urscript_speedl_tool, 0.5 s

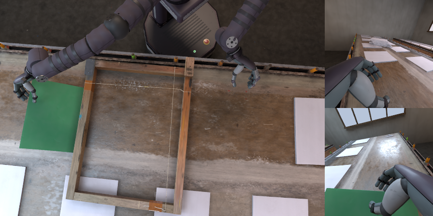R -647 1129 205, -7 71 -70, -96 15 24, 41, tips 15 14 139, 21 69 140, 4 70 141, -12 70 135, -27 72 121. L 360 1124 269, 0 70 -71, -99 10 10, 52, tips 15 -8 140, 21 -75 140, 4 -75 140, -13 -76 136, -28 -79 121. Camera 2051, -1 99 14, 100 1 0

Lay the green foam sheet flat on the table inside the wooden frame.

speedl(in_tool([0.071, -0.144, -0.097, 0.24, -0.06, 0.23]), a=5) # right
rq_move(164) # right
set_thumb([0.000, 0.000, 0.000]) # right
set_index([0.000, 0.000, 0.000]) # right
set_middle([0.000, 0.000, 0.000]) # right
set_ring([-0.001, -0.003, 0.001]) # right
set_little([-0.002, 0.003, 0.000]) # right
speedl(in_tool([0.000, 0.000, 0.000, 0.00, 0.00, 0.00]), a=5) # left
rq_move(137) # left
set_thumb([0.000, 0.000, 0.000]) # left
set_index([0.000, 0.000, 0.000]) # left
set_middle([0.000, 0.000, 0.000]) # left
set_ring([0.000, 0.000, 0.000]) # left
set_little([0.000, 0.000, 0.000]) # left
